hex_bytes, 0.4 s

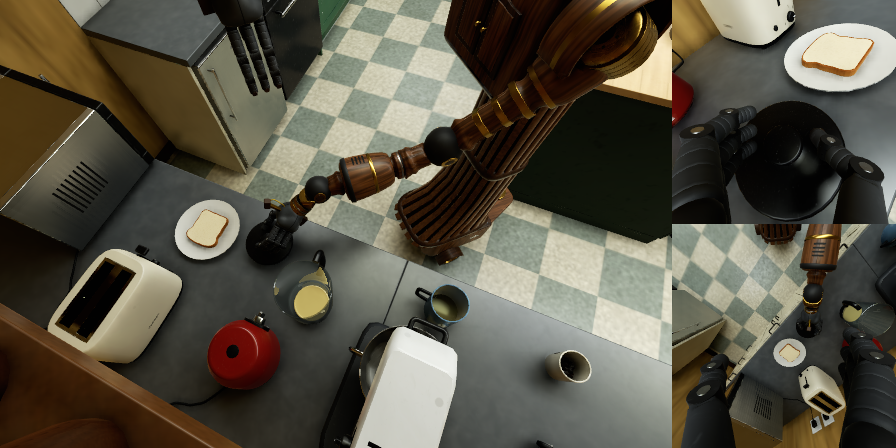R -180 438 554, 0 100 0, 35 0 -94, 126, tips 0 -75 145, 23 74 147, 0 74 147, -23 74 147. L -266 923 387, -74 58 -34, -20 29 94, 61, tips 0 39 145, 23 -40 147, 0 -39 147, -23 -39 147. Camera 974, -5 91 42, 100 6 0

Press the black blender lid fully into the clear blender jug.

8197FD7FD7FE7F97FF0008008008008008008008008008008008008007DD80C81B800800800AF88007587E18008677F48008617F48008617F4
